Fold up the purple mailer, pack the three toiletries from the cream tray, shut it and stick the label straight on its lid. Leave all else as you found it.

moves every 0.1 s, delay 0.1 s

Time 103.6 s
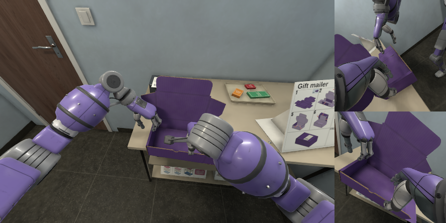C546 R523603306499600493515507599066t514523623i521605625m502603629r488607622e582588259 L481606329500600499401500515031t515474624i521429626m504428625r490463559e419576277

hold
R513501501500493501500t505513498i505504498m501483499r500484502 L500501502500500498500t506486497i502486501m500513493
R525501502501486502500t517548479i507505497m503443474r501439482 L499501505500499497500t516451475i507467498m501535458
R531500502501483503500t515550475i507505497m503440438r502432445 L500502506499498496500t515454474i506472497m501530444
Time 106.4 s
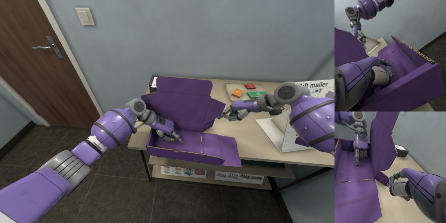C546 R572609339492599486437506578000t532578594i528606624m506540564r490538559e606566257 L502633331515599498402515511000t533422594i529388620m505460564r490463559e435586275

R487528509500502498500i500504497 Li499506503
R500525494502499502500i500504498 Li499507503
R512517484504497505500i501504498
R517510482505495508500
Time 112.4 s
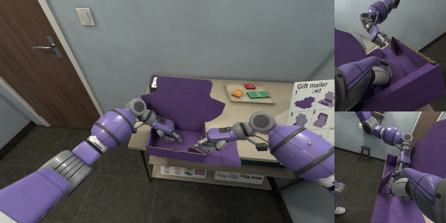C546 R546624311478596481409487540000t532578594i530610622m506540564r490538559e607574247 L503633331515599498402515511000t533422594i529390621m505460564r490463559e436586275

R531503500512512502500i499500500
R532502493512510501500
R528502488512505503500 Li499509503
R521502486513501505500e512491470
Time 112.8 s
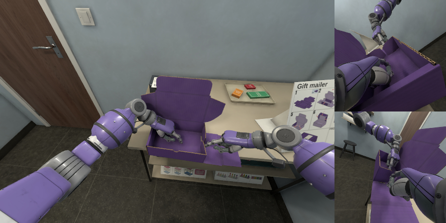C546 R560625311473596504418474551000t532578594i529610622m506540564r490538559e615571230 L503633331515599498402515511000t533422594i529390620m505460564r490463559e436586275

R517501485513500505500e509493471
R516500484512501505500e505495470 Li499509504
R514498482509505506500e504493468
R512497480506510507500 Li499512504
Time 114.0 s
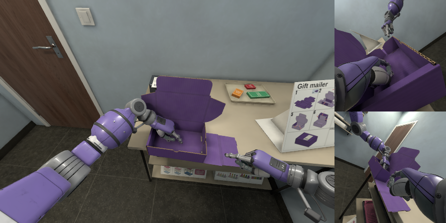C546 R571622297462586533434450556000t531578595i527608623m506540565r490537560e618566203 L503632331515599498402515511000t533422594i529390622m505460564r490463559e436586275

Rt489474522i494488503m500501509r500500508 Li499509502
Rt490475519i499494501m500502509r499501509
Rt492476512i500498500m500503509r498502509
Rt495484507m500503509r498502509
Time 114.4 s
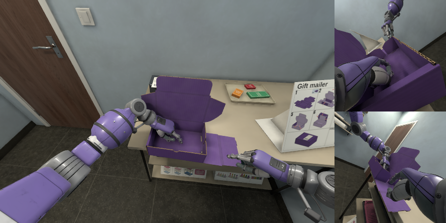C546 R571622297462586533434450556001t520553617i521597626m506541576r490537571e617566203 L503632331515599498402515511000t533422594i529390621m505460564r490463559e436586275

Rm499504509r499503509
Rm499505509r500504509
Rt499498501m500506509r500505509
Rt499496502m500506509r500506509
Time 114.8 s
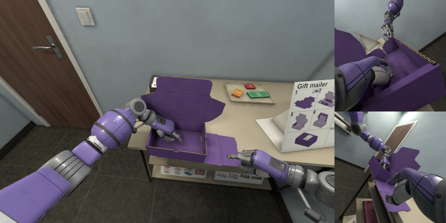C546 R571622297462586533434450556016t516540622i521596626m505546588r488541582e617566203 L503633331515599498402515511000t533422594i529390621m505460564r490463559e436586275

Rt499495502m500507509r500506509
Rm499508508r500507508 Li499510504
Rm500509508r500508508
R500502500500501501500m500510508r499509508
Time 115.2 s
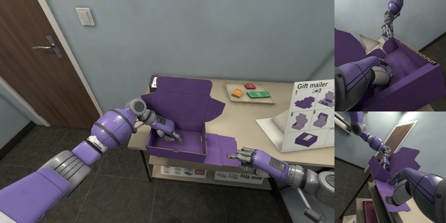C546 R571622297462586533434450556025t515536624i521596626m505555600r488549594e618566203 L503632331515599498402515511000t533422594i529390621m505460564r490463559e436586275

R496508494503506503500m500510507r500509507
R493515487507511506500m500511506r500510507
R492518484509513507500m500512506r500511506
R492519484510514507500m500512505r500511505 Li498509503
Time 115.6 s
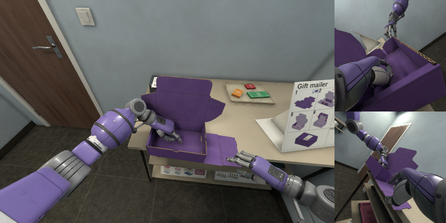C546 R569626293461582542443442559032t515535624i521596626m505569609r488561603e612571196 L503632331515599498402515511000t533422594i529390622m505460564r490463559e436586275

R491519484509514507500m500509504r500510505e449530466
R491519484509514506500m500506504r500508504e447526471
R491520484509514507500m500504504r500506504e442524476
R492521486508513506500m500504503r500504503e444521485 Li499509502
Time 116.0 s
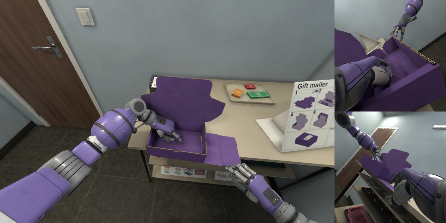C546 R565635286464569563465427559038t515535624i521596626m505581616r488575610e584587178 L503632331515599498402516511000t533422594i528390622m505460564r490463559e436586275

R494527493505508504500m500504503r500504503e460518500
R497533501502503502500m500504503r500504503e479517514
R499529509m500504503r500504503e492515520
R498521515m500504503r500504503e497512520 Li499510503
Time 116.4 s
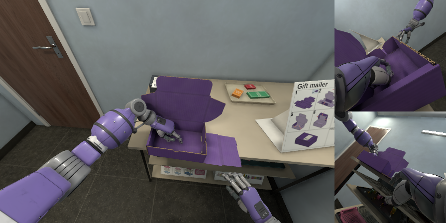C546 R564646285467564569473423558041t515535624i521596626m505585620r488579614e573593180 L503633331515599498402515511000t533422594i529390621m505460564r490463559e436586275

R496510521m500504503r500504503e500509518
R496500523499499499500m500504503r500504502e506505515 Li499511503
R503482517497494498500m499505502r500504502e525494506
R511465509496489498500m499505502r500505502e545481501 Li499511504
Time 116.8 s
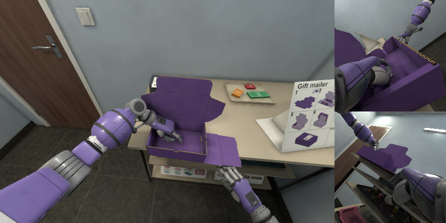C546 R562648293466565568471424558044t515535624i521596626m505591624r488584617e573597188 L503632331515599498402515511000t533422594i529390621m505460564r490463559e436586275

R513460508495485497500m499505502
R512461512494483496500m499506501r500505502 Li500511504
R508462517494482496500m499508501r500504502 Li500510503
R503461520495482496500m500509500r500505501
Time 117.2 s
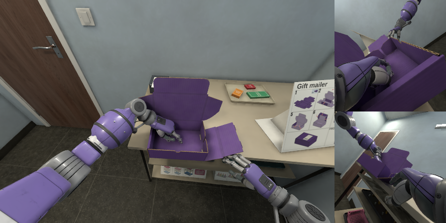C546 R567632298456572554454430555046t515535624i521596626m504595626r488591620e594588192 L503633331515599498402515510000t533422594i529391622m505460564r490463559e436586275

R498463522496482496500m500507499r500505501e540473539
R494465522497482497500m501501498
R491467523497482497500m501497498 Li499510503
R486471523498482497500i500502499m501496499
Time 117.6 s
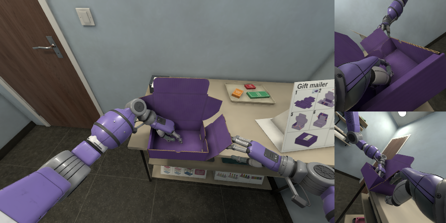C546 R565616306448577536437436544048t515535624i521594626m504602625r488596621e611577208 L503632331515599498402515510000t533422594i529391621m505460564r490463559e436586275

R480476522498482496500i500504499
R473481522498482495500i500506499 Li499509503
R466490521497484494500i500506499
R463498519497486491500i500505499 Li500509503
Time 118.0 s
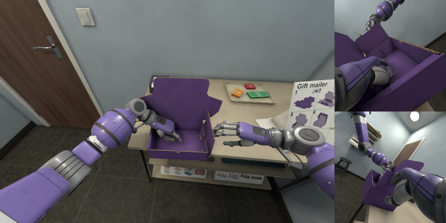C546 R555607315446582519423442527048t515535624i521597625m505598624r488596621e613574228 L503632331515599498402515510000t533422594i529390621m505460564r490463559e436586275

R468506514499490487500i500502500
R476513510500494484500i500501500
R485512506500498483500i500497501e499493518
R492510504499500483500i500494501e502490514
